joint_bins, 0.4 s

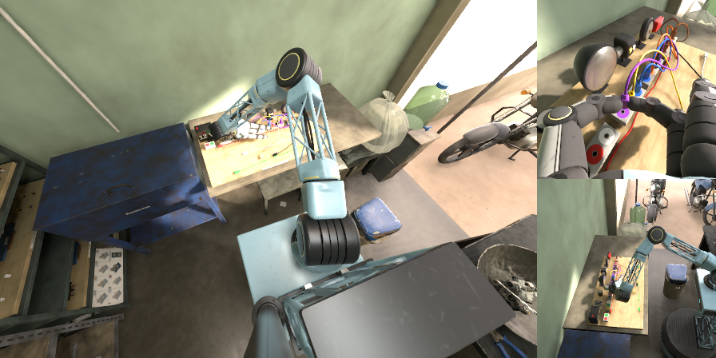R joints 16 66 46 101 66 -90 50, 823 -14 82, 46 -74 -49, -83 -55 5, 5, tips 0 -18 156, 30 108 171, 0 11 160, -30 95 176. Torso joints 554. Camera 5 181 850, 48 -17 -86, -33 -94 0

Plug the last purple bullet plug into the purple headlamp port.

128 129 128 127 128 128 128 1 128 121 132 128 127 128 128 138 136 128 126 129 128
